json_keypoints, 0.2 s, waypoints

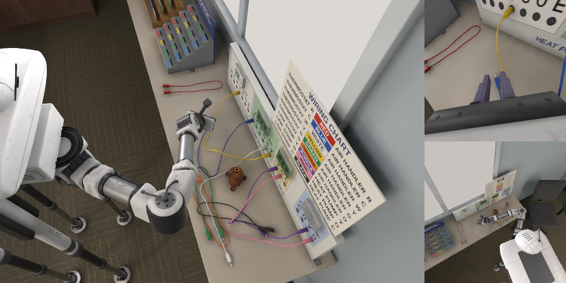R 678 265 853, 36 61 -71, 86 -51 0, 22. Base. Camera 609 -462 1850, 6 52 -85, 99 -12 0
{"arm": {"points": [634.8, 191.9, 938.0, 660.2, 275.4, 853.0, 696.3, 254.0, 853.1]}, "base": [0.0, 0.0, 0.000]}

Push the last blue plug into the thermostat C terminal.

{"arm": {"points": [634.3, 186.9, 910.3, 656.8, 271.2, 825.2, 693.3, 250.8, 825.0]}, "base": [0.2, 0.1, 0.000]}
